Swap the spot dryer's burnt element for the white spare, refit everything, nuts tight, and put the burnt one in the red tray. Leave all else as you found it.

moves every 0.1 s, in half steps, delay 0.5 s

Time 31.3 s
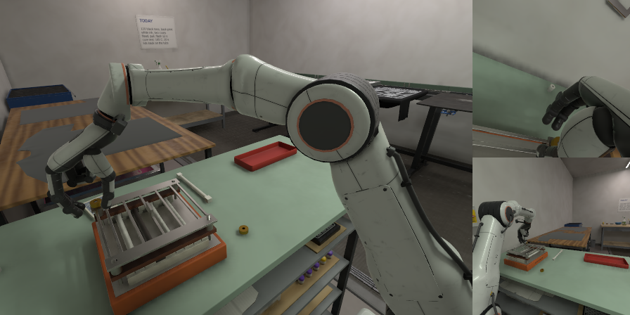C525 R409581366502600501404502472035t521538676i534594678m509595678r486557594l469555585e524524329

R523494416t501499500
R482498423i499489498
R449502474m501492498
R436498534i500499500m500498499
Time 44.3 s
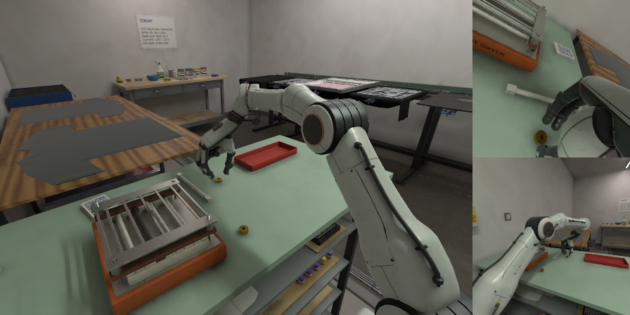C525 R480604446502600500404502473036t521537677i534595678m509595678r486556590l469557581e547535363

R473424438501492502500t500506498i499497499m500497498r500501498l500501498
R467440418498490501500t500501500i499500500m500499500r500501500l500501500
R462458407498488501500t500504499i500498500m500498500r500500499l501500499
R458464403497488503500t501507498i500497499m499496499r500500496l501501497
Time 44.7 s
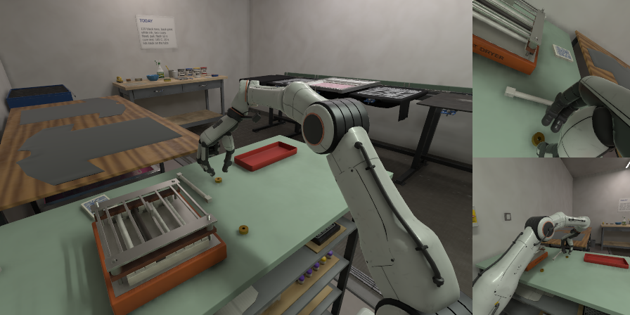C525 R479597444502600500404502473025t521543677i534590678m509589678r486557594l470555584e547534362

R456466399497488503500t500498500i501499500m500501500r500500501l500500501
R459468400496488502500l500500502
R460468402496486502500t499494502l500500502
R460468402497486503500l500500501
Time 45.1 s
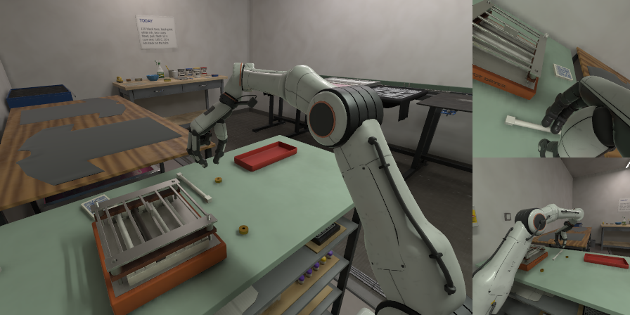C525 R474585431501600500405501468020t521546676i533589678m509587677r486557593l469556584e547527354

R458468403497488503500
R457466401497488503500
R457466401497488503500
R461468404497488503500l501500500
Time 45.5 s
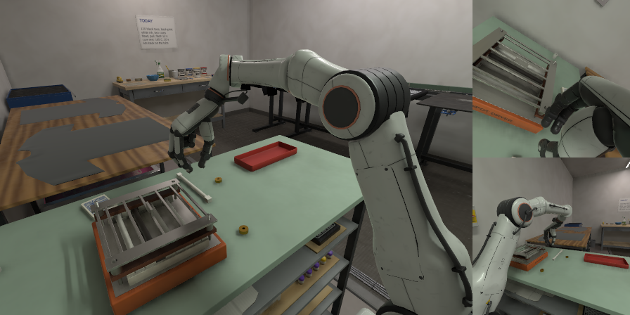C525 R465578409500600500409500459020t521546676i534587678m509588677r486557594l470556584e547519341

R461476404495488504500
R464492411496490502500
R472512429496492502500
R485532461497494503500
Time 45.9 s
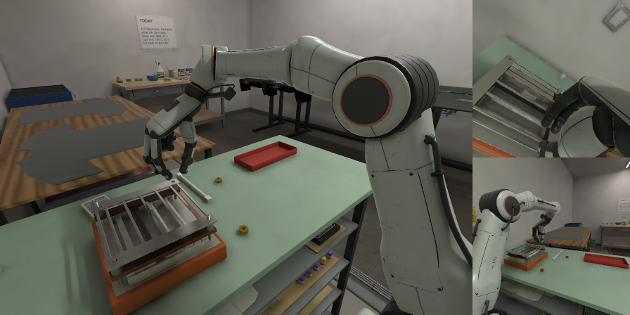C525 R454571386498600499414497450022t521545677i534588678m509588677r486557594l469556585e548513328

R498534490
R502520499
hold
R504498500
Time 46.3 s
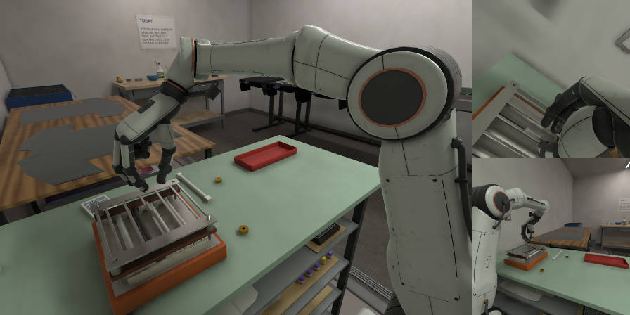C525 R447568368497600498418496443022t521545677i534588678m509588677r486557594l470556585e549512323

hold
hold
hold
hold
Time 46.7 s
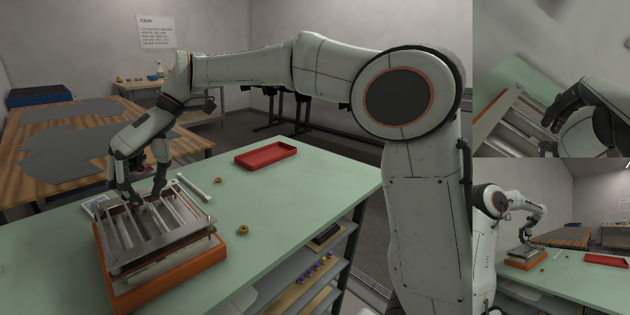C525 R446574365496600497419494442022t521545677i534588678m509588677r486557594l470556585e549511321

hold
R504516500
R504536500
R502542499
R502534499
R502518499
hold
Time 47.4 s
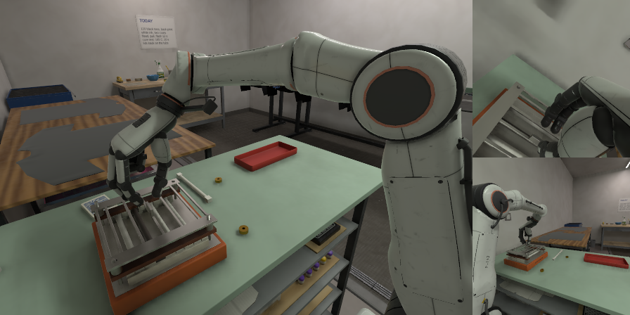C525 R446574365495600496419494442022t521545677i534588678m509588677r486557594l470556585e549511321

hold
Rt500503500i500498500m500498500
Rt500505500i500496500m500496500
Rt500505500
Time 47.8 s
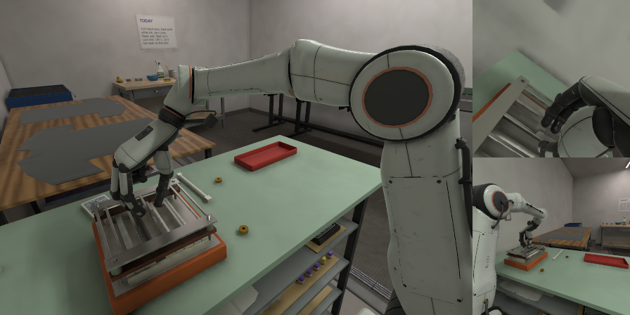C525 R446583365496600496419494442022t521545677i534588678m509588677r486557594l470556585e549511322

Rt500505500i500496500m500496500
Rt500504500i500496500m500496500
Rt500504500i500496500m500496500
Rt500504500i500496500m500496500
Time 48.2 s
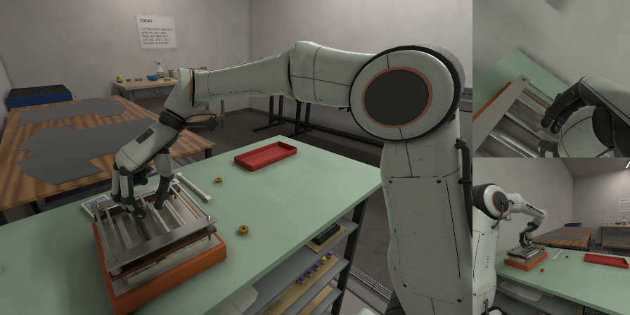C525 R446583365495600496419494442018t521547677i534586678m509586678r486557594l470556585e549511321

Rt500504500i500496500m500496500
Rt499500500i500496500m500496500
Rt500501499i499500500m499500500
Rt501512496i498495498m499496498r500500498l500500498
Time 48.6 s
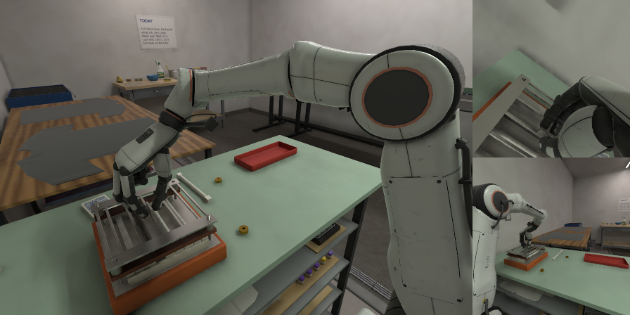C525 R446583365495600496419494442007t522553677i534581678m509581678r486557594l470556585e549511321

Rt503524491i497490496m499491495r500500496l500500496
R503496501t503531487i497486494m499486493l501500496
R502482499r500500496l501501496
R502464499t503529488i497486494r500500496l501501496
R504454498r499500496
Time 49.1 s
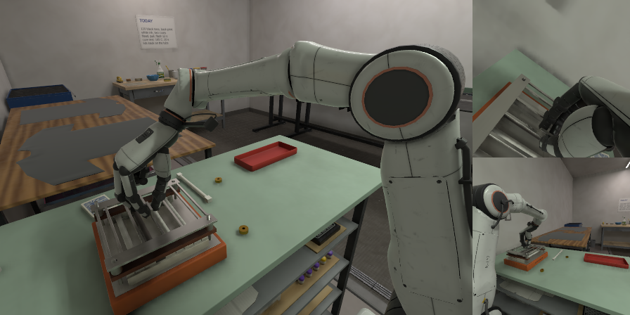C525 R446583365495600496419494442004t521553677i534579678m509579678r486557594l470556585e549511321

R504460498r499501496l500501497
R502474499r500501496l500501497
R502488499
Rr500501496l500501497
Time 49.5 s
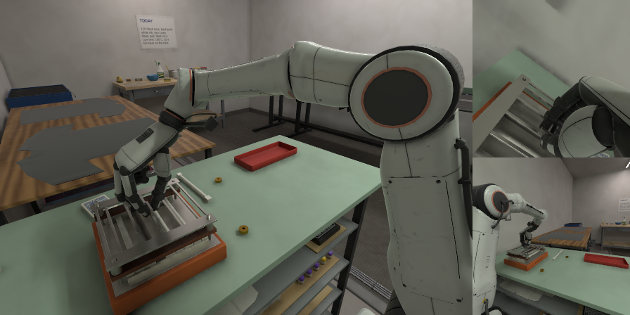C525 R446582365496600496419494442000t521557676i533578678m508578677r486557590l470556580e549511321

hold
R504496500500502500500
R514490507500506500500r499502498l500501499
R527484517500514500500
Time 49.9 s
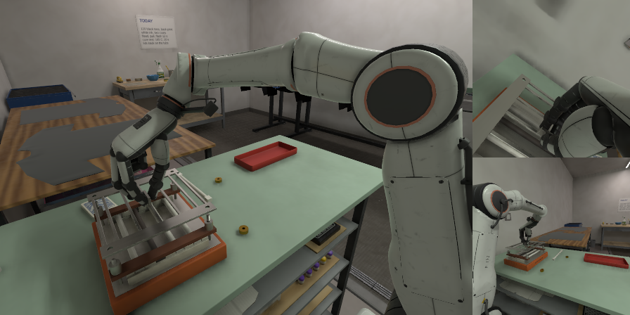C525 R446574365495600497419494442000t521557676i533578678m508578677r486558584l470558576e549511321

R545484528500524500500
R559490540501532502500
R565494544501534502500
R565498544500536500500
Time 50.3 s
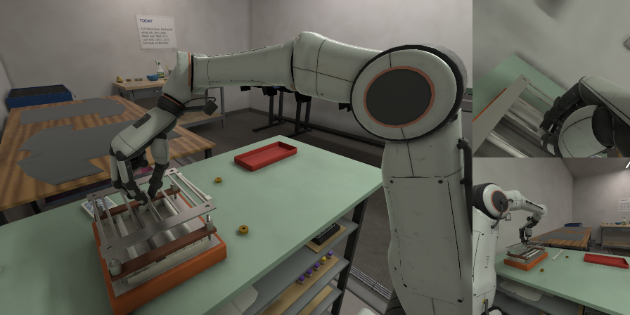C525 R446574365496600497418494443000t521557676i533578678m508578677r486559581l469559573e549511321

R563498545502536499500t503528489r500501499
R563498545502536499500
R565496544502536499500
R565496544502536499500
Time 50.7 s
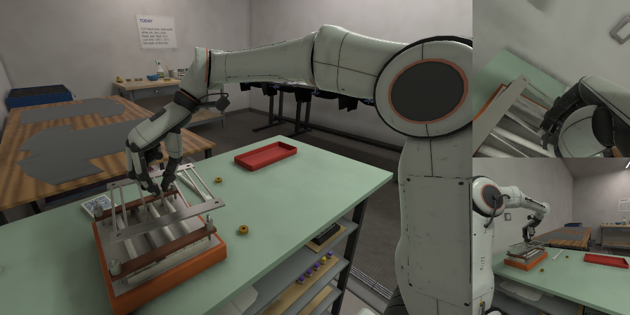C525 R456572373494600497409494460000t521557676i533578678m508578677r485560580l469560573e558508315

R565496544502536499500
R563498545502536499500
R564498547501536497500
R562498543501536497500
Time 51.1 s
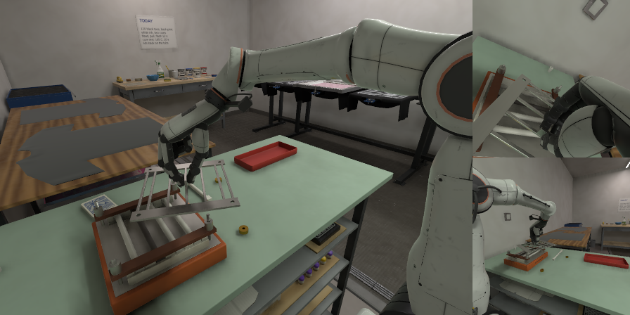C525 R467572382493600498402493483000t521557676i533578678m508578677r486561580l469560573e564507310

R563496545502536499500
R563496545502536499500
R561498545501536497500
R562500543501536497500
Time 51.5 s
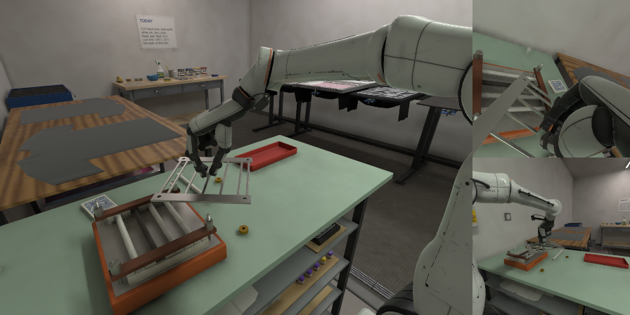C525 R481572392493600500401493511000t521557676i533578678m508578677r486561579l469560572e569507303

R563498545504536498500
R561500545504536498500t502527489m499486493
R561510545501536497500
R560520544501536497500
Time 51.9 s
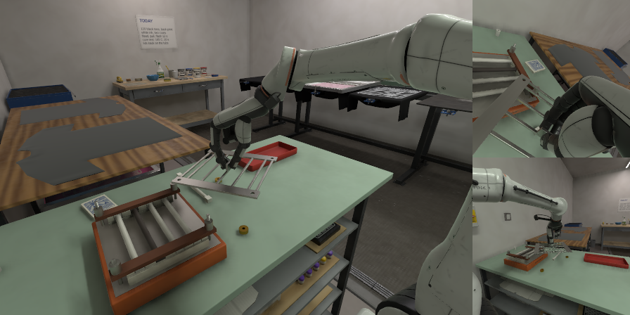C525 R496572404493600501409493541000t521557676i533578678m508578677r486561579l469560572e572507298

R554536540504532498500
R547552534504528498500
R531564521501518497500
R518568512501510497500
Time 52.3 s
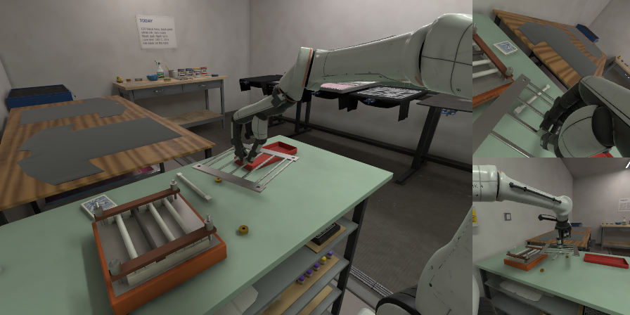C525 R509573414493600503424493564000t521557676i533578678m508578677r486561579l469560572e572507296

R506570504
R500568500
R499568498
R499566498
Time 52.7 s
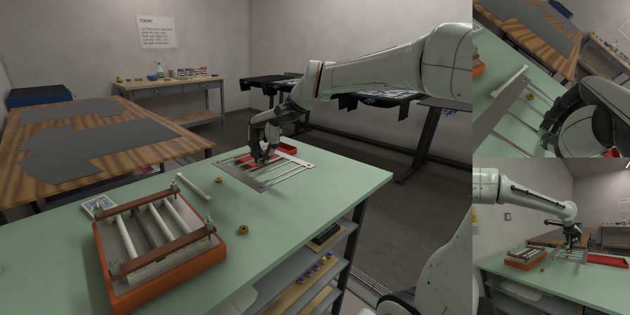C525 R520583422494600505440493580000t521557676i533578678m508578677r486561579l469560572e571507297

R500552500
R500534500
R501514497
R501502497
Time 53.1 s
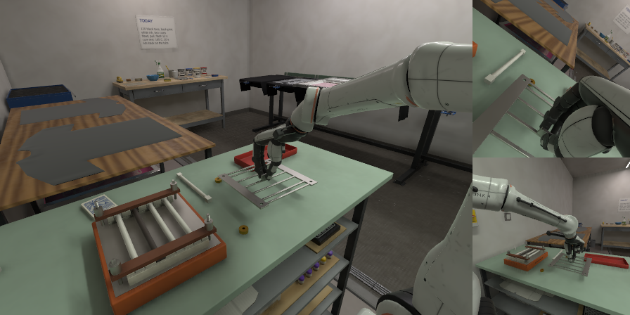C525 R521598423495600505442493581000t521557676i533578678m508578677r486561579l469560572e570507300

hold
hold
R500498500t500514495i499493497m500493496
Rt500499500i500499500m500499500
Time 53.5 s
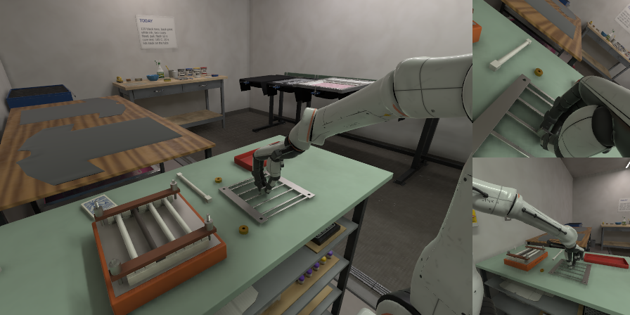C525 R521609423496600505442493581000t521557676i533578678m508578677r486561579l469560572e570507303

Ri500501500m500501500
Rt500499500i500502500m500502500
Rt500499500i500502500m500502500
Rt500498500i500503500m500503500
Rt500491500i500508500m500508500r500500504l501497503
Ri500507500m501507500r500499506l500498504
Rr500495507l501497508
R499500498r500497508l500499505
Rt501499500r500500505
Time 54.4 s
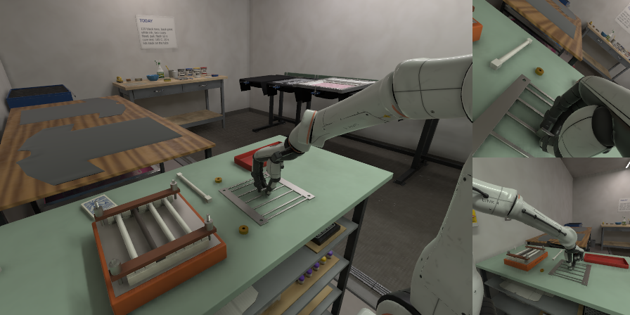C525 R521609423496600505442493581005t521554676i533580678m508580678r486561579l469560572e570507303

Rr500501505l501500502
R500498500r500500503l501500502
Rl501500502
R500490500t500494500i500506500m500506500r500499502l500500502
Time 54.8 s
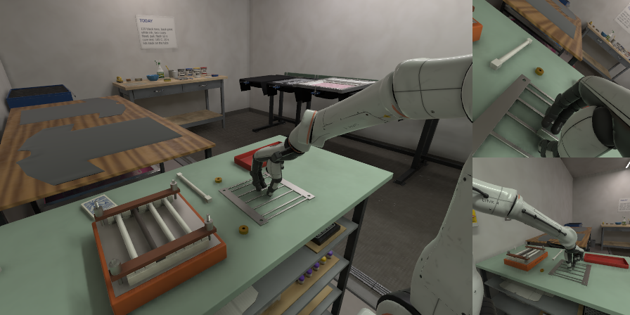C525 R521609423496600505442493581021t521545676i533588678m509588678r486557586l469556579e570507303

R502474499t500492500i500508500m500508500l500500502
R502460499r500500501
R502452499l501499501
R502450499l501499501
